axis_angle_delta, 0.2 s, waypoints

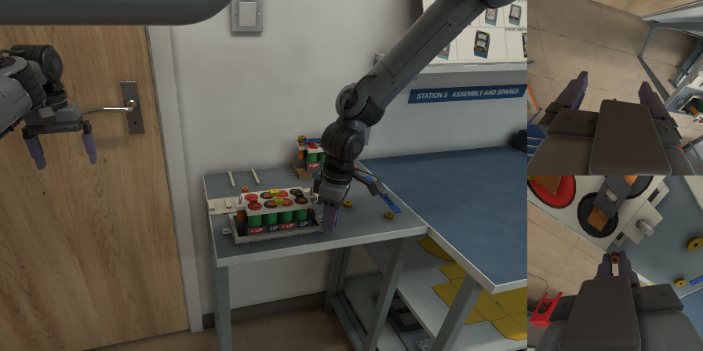R 194 -416 43, 0 0 -100, 71 -70 0, 16. L 418 146 174, 0 0 -100, 0 -100 0, 94. Base. Camera -325 -77 507, 83 -27 -49, -30 -95 2

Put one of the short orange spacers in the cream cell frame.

right position: 2.0 0.5 4.4; rotation: 0.00 -0.01 1.00 12.0; gripper: 0.0
left position: 0.0 0.0 0.0
base: 0.0 0.0 0.0
